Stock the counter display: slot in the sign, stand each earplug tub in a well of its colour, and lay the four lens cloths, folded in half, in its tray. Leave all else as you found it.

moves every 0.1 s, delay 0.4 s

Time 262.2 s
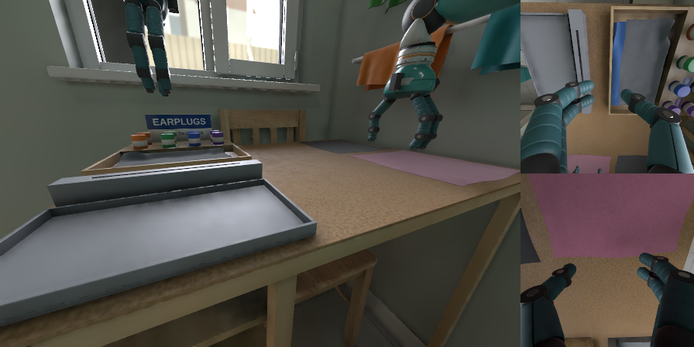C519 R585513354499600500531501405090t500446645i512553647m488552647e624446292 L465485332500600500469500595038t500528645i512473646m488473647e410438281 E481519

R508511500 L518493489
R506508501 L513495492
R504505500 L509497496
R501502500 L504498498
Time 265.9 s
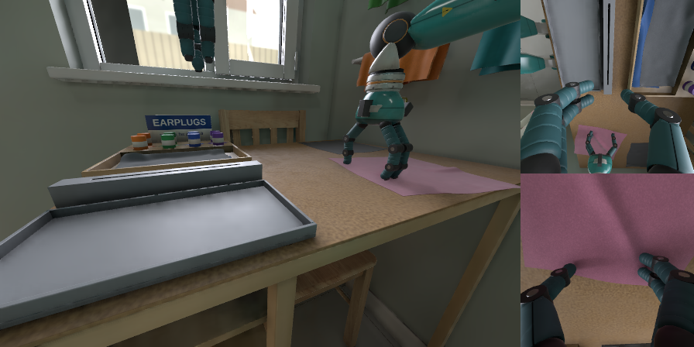C519 R563525344500600500531500405090t500446645i512553646m488553646e620451299 L483478321500600500469500595038t500528645i512473646m488473647e419432283 E481519

R483502493
R483502494
R483502494
R483502494
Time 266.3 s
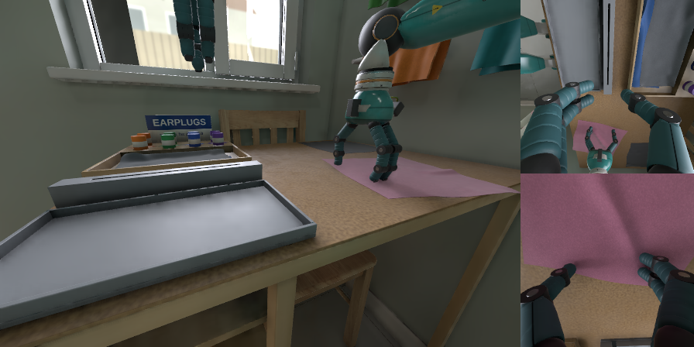C519 R556525342500600500531500405090t500446645i512553647m488553646e617452302 L483478321500600500469500595038t500528645i512473646m488473647e419432283 E481519

R483502494
R483502494i500498500
R484502493e490501508
R484502493i500498500
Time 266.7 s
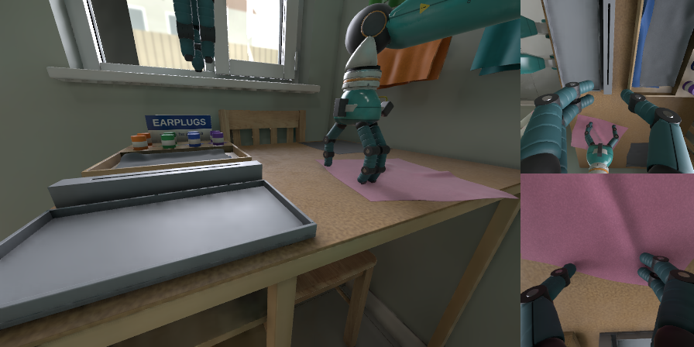C519 R549525339500600500531500405090t500446645i512554647m488553646e614454306 L483478321500600500469500595038t500528645i512473646m488473647e419432283 E481519

R483501494
R483501494
R483501494i500499501
R484501494
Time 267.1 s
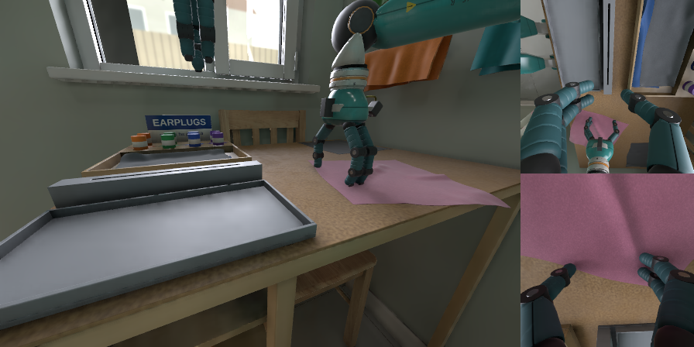C519 R542525337500600500531500405090t500446645i512553646m488553646e610456310 L483478321500600500469500595038t500528645i512473646m488473647e419432283 E481519

R485501495
R486502495
R487502496
R490502496
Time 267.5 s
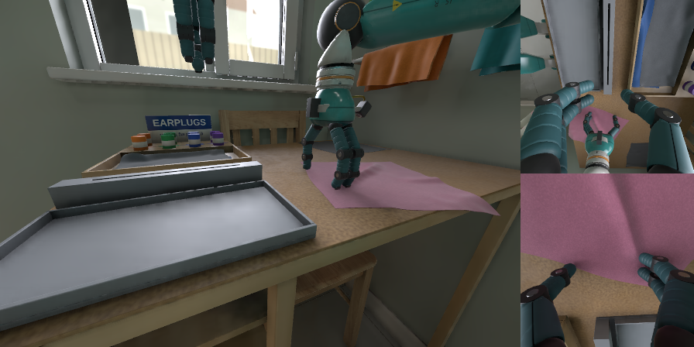C519 R535525334500600500531500405090t500446645i512552646m488553646e606458314 L483479321500600500469500595038t500528645i512473646m488473647e419433283 E481519

R493502497
R495502498
Ri500499500
hold
